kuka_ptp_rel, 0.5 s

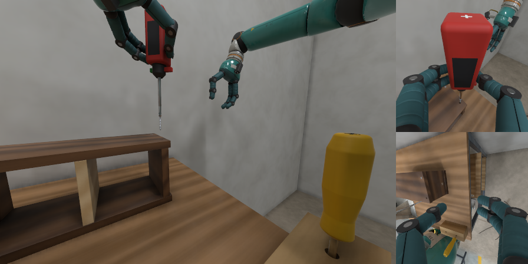R joints 130 91 -102 74 -47 89 -80, 531 -390 261, 2 42 -91, -2 -91 -42, 54, tips 0 -36 145, 12 35 147, -12 35 147. L joints 136 47 -82 120 -129 52 -10, 477 -152 344, 60 -67 -44, -75 -66 -2, 35, tips 0 27 145, 12 -26 146, -12 -25 146. Torso joints 406. Base. Camera 175 -52 215, 82 -56 -14, -57 -83 0

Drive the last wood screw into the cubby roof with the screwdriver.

R: PTP_REL {A1 0.05, A2 0.07, A3 0.02, A4 0.05, A5 -0.02, A6 0.03, A7 0.01}
R: GRIP(54.1)
L: PTP_REL {A1 -1.83, A2 0.09, A3 -0.88, A4 1.22, A5 -4.71, A6 -0.28, A7 2.74}
L: GRIP(20.2)
